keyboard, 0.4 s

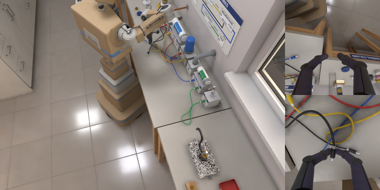R 1 1239 1314, 13 97 20, -13 22 -97, 7, tips 0 -9 144, 0 14 145. L -280 1203 1581, 26 95 19, -48 -4 88, 24, tips 0 21 146, 0 -19 146. Base. Camera 1328, -5 85 52, 100 6 0

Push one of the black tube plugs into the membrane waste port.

R> d32 r3 w18 i7 e29 j5 x7 thumb 0 -1 1 index 0 -1 -1
